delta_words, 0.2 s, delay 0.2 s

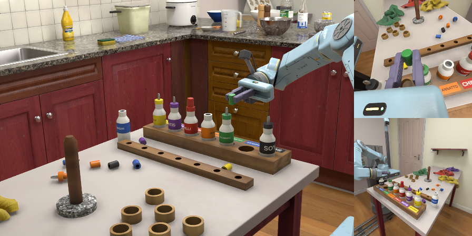R 137 332 1194, -77 16 -62, -63 -3 77, 18. Camera 506, -1 31 95, 100 3 0

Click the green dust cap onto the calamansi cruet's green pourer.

R left 14 down 8 away 17 tipnear 6 cw 1 tipleft 4 close 18
